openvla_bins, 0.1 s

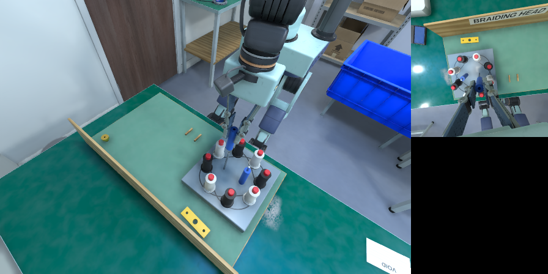R 69 -10 460, -11 65 75, -85 -45 27, 18. Base. Camera 589, 6 -59 -80

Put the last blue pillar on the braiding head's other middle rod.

128 130 130 128 128 128 0 128 128 128
